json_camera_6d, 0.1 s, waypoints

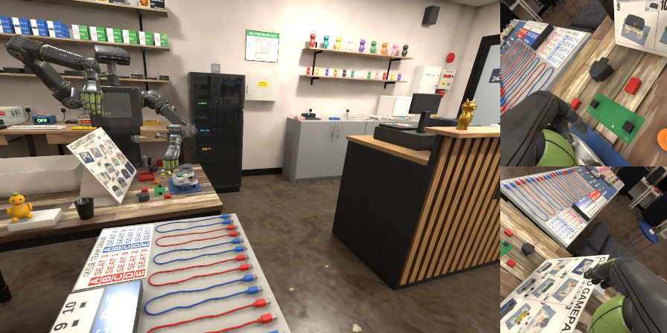R -715 -263 1105, -4 95 32, 41 31 -86, 96, tips 15 -12 123, 21 106 124, 4 106 125, -13 107 122, -28 104 102. L -406 30 1182, -3 95 32, 4 -32 95, 26, tips 15 -16 124, 15 -71 125, 6 -43 74, -10 -40 66, -21 -39 59. Base. Camera 1244, 4 -95 -32
{"right": {"position": [-0.715, -0.263, 1.105], "rotation": [0.911, -0.096, 0.402, 0.411, 0.312, -0.857], "gripper": 0.096, "thumb": [0.015, -0.012, 0.123], "index": [0.021, 0.106, 0.124], "middle": [0.004, 0.106, 0.125], "ring": [-0.013, 0.107, 0.122], "little": [-0.028, 0.104, 0.102]}, "left": {"position": [-0.406, 0.030, 1.182], "rotation": [-0.999, -0.042, 0.033, 0.044, -0.321, 0.946], "gripper": 0.026, "thumb": [0.015, -0.016, 0.124], "index": [0.015, -0.071, 0.125], "middle": [0.006, -0.043, 0.074], "ring": [-0.010, -0.040, 0.066], "little": [-0.021, -0.039, 0.059]}, "base": [0.000, 0.000, 0.000]}

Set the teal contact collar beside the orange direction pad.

{"right": {"position": [-0.715, -0.263, 1.105], "rotation": [0.911, -0.096, 0.401, 0.411, 0.311, -0.857], "gripper": 0.096, "thumb": [0.015, -0.012, 0.123], "index": [0.021, 0.106, 0.124], "middle": [0.004, 0.106, 0.125], "ring": [-0.013, 0.107, 0.122], "little": [-0.028, 0.104, 0.102]}, "left": {"position": [-0.396, 0.024, 1.201], "rotation": [-0.990, -0.074, 0.123, 0.140, -0.315, 0.939], "gripper": 0.021, "thumb": [0.015, -0.022, 0.123], "index": [0.015, -0.069, 0.125], "middle": [0.006, -0.043, 0.074], "ring": [-0.010, -0.040, 0.067], "little": [-0.021, -0.038, 0.059]}, "base": [0.000, 0.000, 0.000]}
